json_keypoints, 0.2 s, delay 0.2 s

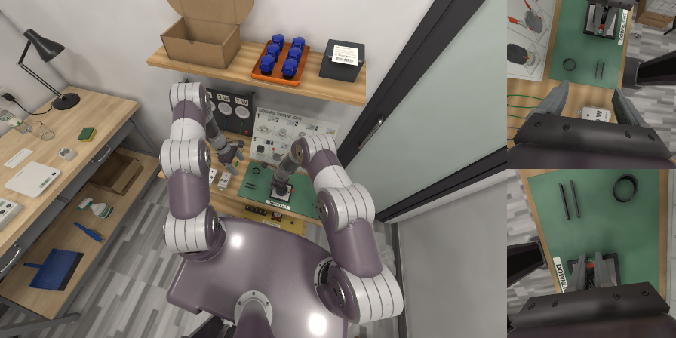R 435 58 903, -1 22 -98, 100 1 0, 15. L 439 242 1000, 0 -45 -89, -100 -1 0, 80. Base. Camera 7 23 1768, 49 16 -86, 31 -95 0
{"right": {"points": [435.8, 31.7, 1020.5, 417.5, 57.8, 903.5, 452.7, 58.4, 903.4]}, "left": {"points": [438.2, 296.7, 1107.2, 388.6, 241.7, 1000.3, 488.8, 242.6, 1000.4]}, "base": [0.0, 0.0, 0.000]}

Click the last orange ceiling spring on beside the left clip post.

{"right": {"points": [435.8, 31.4, 1007.0, 423.9, 57.4, 890.0, 444.2, 57.7, 889.8]}, "left": {"points": [437.9, 297.0, 1107.1, 388.0, 242.0, 1000.2, 488.7, 242.8, 1000.2]}, "base": [0.0, 0.1, 0.000]}
